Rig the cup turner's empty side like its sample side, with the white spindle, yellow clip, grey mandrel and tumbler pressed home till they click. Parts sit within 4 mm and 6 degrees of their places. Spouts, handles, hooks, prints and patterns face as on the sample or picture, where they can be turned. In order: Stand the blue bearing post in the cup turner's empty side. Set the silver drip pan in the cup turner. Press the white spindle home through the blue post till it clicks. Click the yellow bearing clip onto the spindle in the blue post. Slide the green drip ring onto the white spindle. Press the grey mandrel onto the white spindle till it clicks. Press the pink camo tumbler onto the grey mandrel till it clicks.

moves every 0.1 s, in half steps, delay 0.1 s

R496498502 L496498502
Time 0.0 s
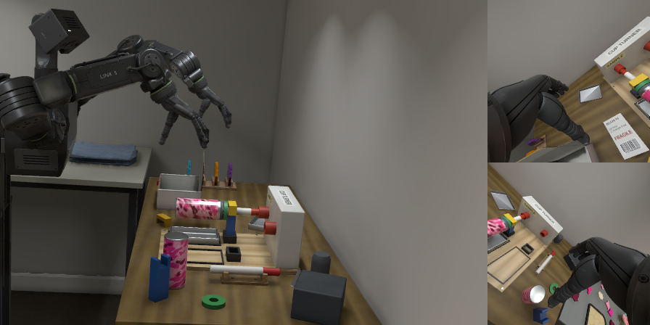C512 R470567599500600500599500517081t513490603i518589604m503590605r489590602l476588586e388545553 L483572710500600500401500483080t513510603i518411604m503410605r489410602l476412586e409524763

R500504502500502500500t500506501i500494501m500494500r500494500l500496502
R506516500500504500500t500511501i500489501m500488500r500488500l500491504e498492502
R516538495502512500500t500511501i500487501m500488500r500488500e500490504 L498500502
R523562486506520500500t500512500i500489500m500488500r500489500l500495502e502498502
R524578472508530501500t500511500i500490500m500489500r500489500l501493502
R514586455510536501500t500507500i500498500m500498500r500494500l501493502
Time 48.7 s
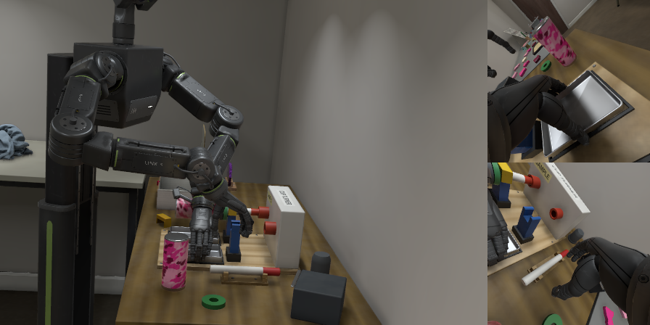C512 R502620595500600501590500543061t513502604i518576605m504575605r489576602l477577591e410565574 L480647631496600500491499600080t512510603i517409603m503411605r489411602l476417588e493572721

hold
Rt500497501i500504501m500503501r500494499l500499501
Rt500492500i501507501m500507501r501475492l502486502
Rt500489499i502511499m501511500r502460472l505462493
Rt500491499m501511500r502467460l506457471
Ri501505499r502486466l503475461
Rr501498482l500494470
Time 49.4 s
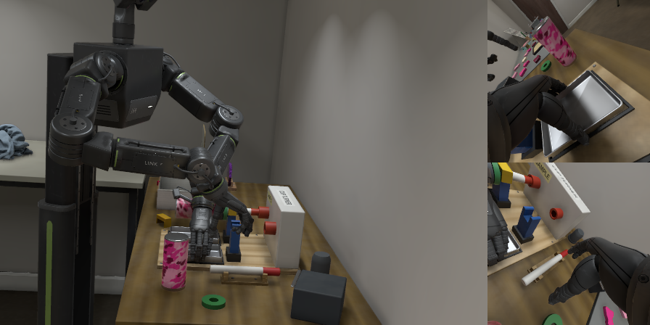C512 R502620595500600501590500543081t513491604i520587605m505587606r491536575l482539582e410565574 L480647631496600500491499600080t512510603i517409603m503411605r489411602l476417588e493572721

Rt500499500r500500494l499502488
Rr500500497l501500496
Rr500500498l501500497 Li500511503r501506502
Rt500510501i500495501m501495499 Lt499488503i500505502m500505501r501503501
Rt500512501i500489501m501489499l500500499 Lt500499500i500499500m500500501r500500499
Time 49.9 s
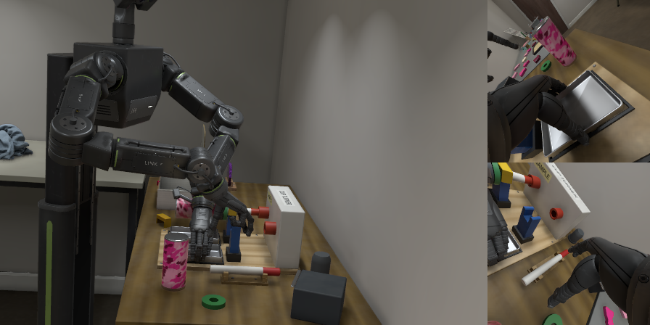C512 R502620595500600501590500543081t513489603i520589604m505590606r492534556l482533551e410565574 L480647631496600500491499600080t512511603i517409603m503411605r489411602l476417588e493572721

Rt500511501i500487501m500489500 Lt500501500m500499500r500499500l500499500
Rt500511500i500489500m500487500 Lt500501500i500499499m500499499r500498500l500498499
Rt500512500i500490500m500488500 Lt500501499i500498498m500498498r500498500l500498499
Rt500507500i500494500m500492500 Lt500502499i500497498m500497498r500497499l500498499
Rt500510499i500496499m500495499r500500499l500500499 Lt500508495i500492494m500492495r500491495l500489492
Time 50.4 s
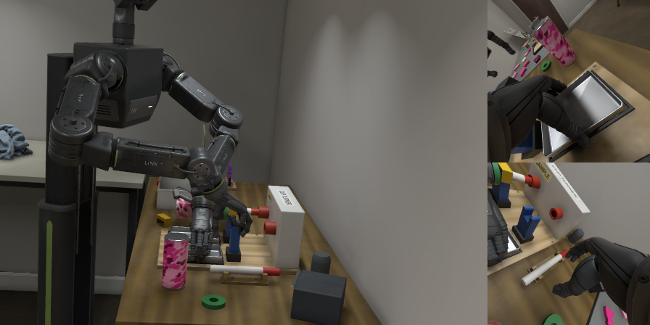C512 R502620595500600501590500543052t513508605i520572606m505572605r492534555l482533550e410565574 L480647631496600500491500600080t512514602i518407603m503409604r489408601l476415588e493572721

Rt500501500i500499500m500498500r500499500l501500500 Lt499509495i500490492m500492496r500492495
Rt500502500i500498500m500498500r500500501 Lt499505497i500493494l500492494
Rt501516497i499490499m500491499r500500499l500500499 Li500499499l499495496
Rt499500500i500498500m500498500r500501500l499500500 Li500502502
Rt500496500i500501500 Lt501500500
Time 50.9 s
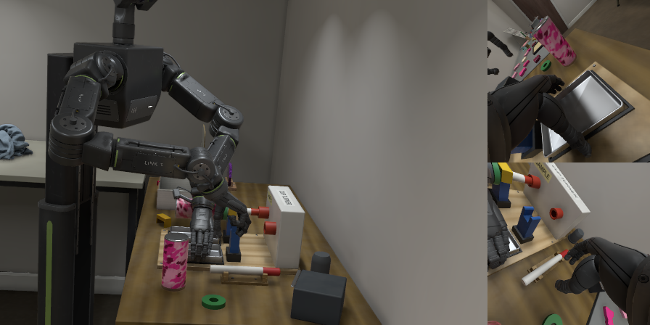C512 R502620595500600501590500543035t513517604i520565605m505565605r492534555l483533550e410565574 L480648631496600500491499600080t511521598i518398596m503400600r489400596l477406581e493572721

Rm500503501r500500501l500500501 Ll500498498
Ri500501500
Rt500499500 L498496502
L498490502
R496500504498498500500 L500474504
